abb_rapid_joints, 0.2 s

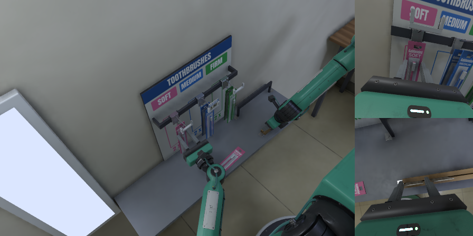R joints 82 43 -126 111 -143 53 95, 531 -223 43, 38 0 -92, 1 -100 0, 58. L joints 20 38 -47 113 -53 -45 -92, 646 194 259, 99 -8 12, -8 -100 0, 35. Torso joints 754. Base. Camera 96 508 1217, 53 -29 -80, -61 -78 -13
T_ROB_R: MoveAbsJ [81.6,42.7,-126.0,111.1,-142.7,53.4,94.7], vmax, fine, tool0;
T_ROB_R: g_MoveTo 57.7;
T_ROB_L: MoveAbsJ [19.5,38.5,-46.7,112.6,-53.4,-45.2,-91.6], vmax, fine, tool0;
T_ROB_L: g_MoveTo 34.8;
Set_torso [753.8];
Set_base [0.0,0.0,0.0];

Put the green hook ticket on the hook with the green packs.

T_ROB_R: MoveAbsJ [81.6,42.7,-126.1,111.2,-142.7,53.4,94.8], vmax, fine, tool0;
Set_base [0.0,-0.2,0.0];
